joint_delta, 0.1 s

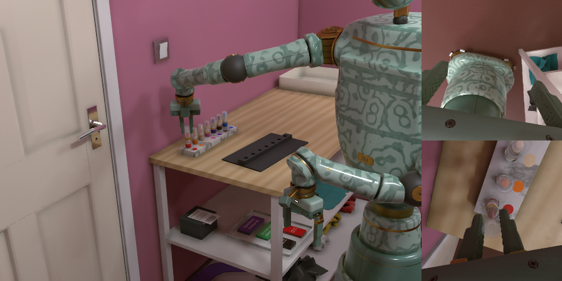R joints 84 27 109 59 -71 -79 60, 336 -703 100, -8 -11 -99, -83 56 1, 21. L joints 26 -5 -44 88 62 -135 97, 385 -5 17, 0 0 -100, 0 -100 0, 110. Torso joints 374. Base. Camera 1239 897 801, -49 -78 -38, -84 55 -4

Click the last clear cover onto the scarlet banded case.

R492502504491502504503479 B500500500
